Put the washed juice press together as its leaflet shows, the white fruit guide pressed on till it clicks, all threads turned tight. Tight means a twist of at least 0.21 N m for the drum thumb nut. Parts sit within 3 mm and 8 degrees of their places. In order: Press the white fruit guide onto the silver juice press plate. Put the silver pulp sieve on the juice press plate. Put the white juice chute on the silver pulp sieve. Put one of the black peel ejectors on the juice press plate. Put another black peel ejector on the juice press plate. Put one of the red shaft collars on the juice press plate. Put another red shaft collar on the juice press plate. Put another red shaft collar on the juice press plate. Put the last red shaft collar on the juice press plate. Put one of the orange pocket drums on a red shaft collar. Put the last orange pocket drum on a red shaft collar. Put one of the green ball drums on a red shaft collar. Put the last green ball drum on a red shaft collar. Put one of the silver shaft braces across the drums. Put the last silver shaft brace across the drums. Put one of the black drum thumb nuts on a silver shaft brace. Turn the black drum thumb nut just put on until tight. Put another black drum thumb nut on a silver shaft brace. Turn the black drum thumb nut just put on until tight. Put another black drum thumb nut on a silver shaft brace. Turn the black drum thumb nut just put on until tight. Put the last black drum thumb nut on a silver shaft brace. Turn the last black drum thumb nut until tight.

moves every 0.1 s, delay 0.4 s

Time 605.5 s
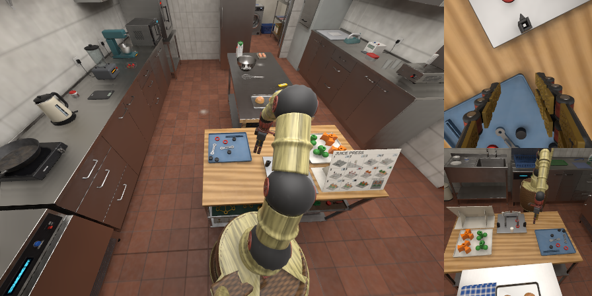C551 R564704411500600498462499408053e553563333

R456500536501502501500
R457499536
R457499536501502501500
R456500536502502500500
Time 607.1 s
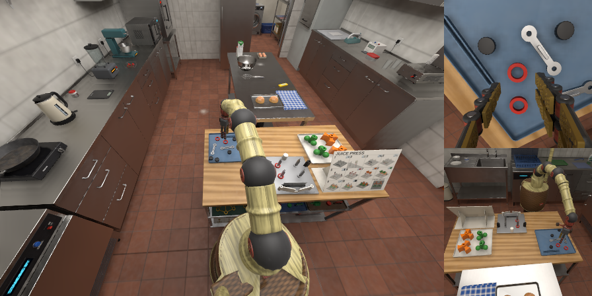C552 R510722456500600499455499411053e526604362

hold
hold
hold
R500507499
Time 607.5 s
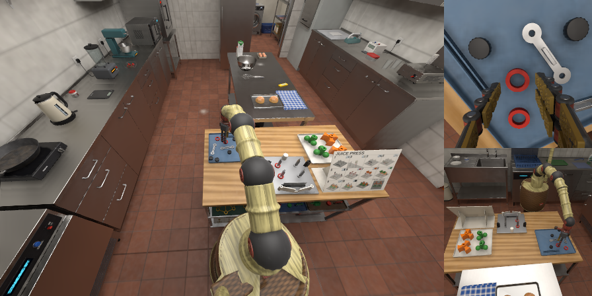C552 R511732456500600499455499411053e525611364

R500515500
R501519499
R500514499
R500507498
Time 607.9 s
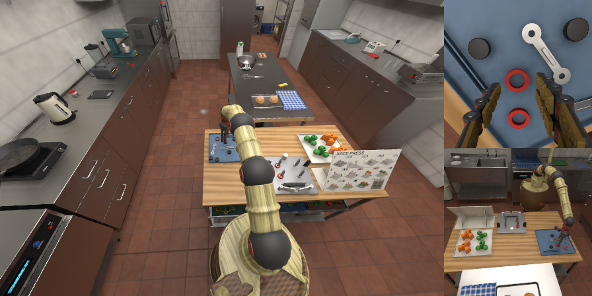C552 R511732456500600500455500411053e525611365

hold
hold
hold
hold
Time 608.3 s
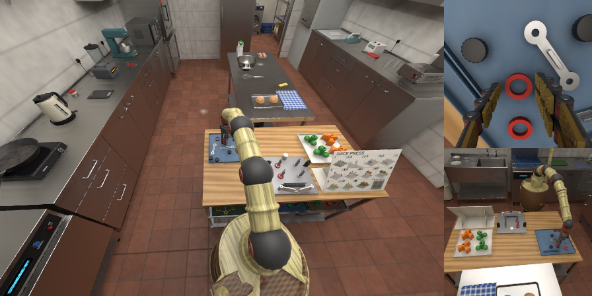C552 R511739456500600499455499411053e525616366

R500498499500500500460
R500498499500500500460
R500498498500500500460
hold
